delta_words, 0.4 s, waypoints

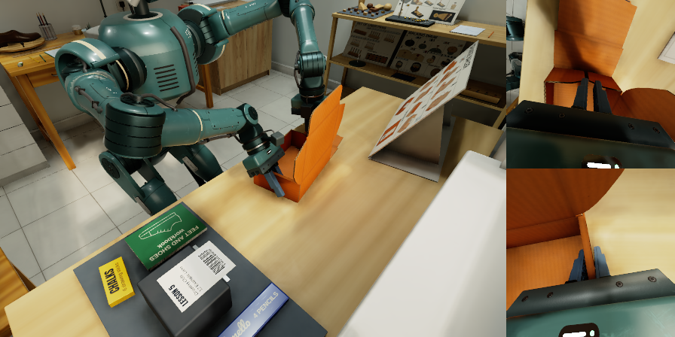R 67 519 528, 47 78 -41, -55 -10 -83, 14. L 173 475 712, 12 99 -10, 83 -16 -53, 12. Base. Camera 1339, -1 64 76, 100 1 0

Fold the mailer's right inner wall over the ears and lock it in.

R right 2 down 7 near 1 tipaway 4 cw 1 tipright 4 close 6 L left 1 up 3 away 1 cw 1 tipleft 1 close 12 B500500500
